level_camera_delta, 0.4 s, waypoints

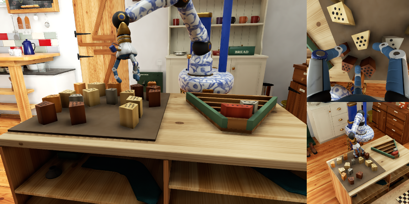R -100 156 837, 15 95 -28, -52 32 79, 75, tips 0 -40 146, 42 24 147, -42 24 147. Base. Camera 285, -1 30 95, 100 2 0

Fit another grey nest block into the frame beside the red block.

R440504530512581461501t500500500i500500500m500500500 B500500500
